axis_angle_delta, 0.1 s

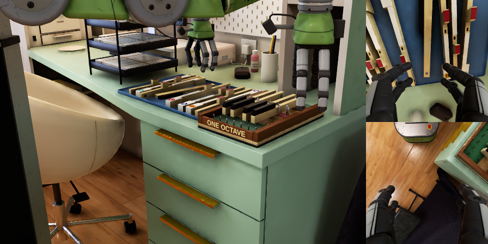R 554 94 176, 0 0 -100, 0 100 0, 126, tips 18 -74 147, 18 74 147, -18 74 147, -18 -74 147. L 257 679 91, -1 0 -100, -66 75 1, 62, tips 18 40 147, 18 -39 147, -18 -39 147, -18 39 147. Base. Camera 472 -701 407, -19 92 -35, 98 19 -3

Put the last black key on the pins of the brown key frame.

right position: 0.0 0.0 0.0; rotation: 0.85 -0.49 -0.17 0.1
left position: -1.2 -1.1 1.7; rotation: -0.35 0.37 -0.86 8.1; gripper: 9.5; thumb: 0.0 1.8 0.0; index: 0.0 -1.9 0.0; middle: 0.0 -1.8 0.0; ring: 0.0 1.9 0.0
base: 0.0 0.0 0.0
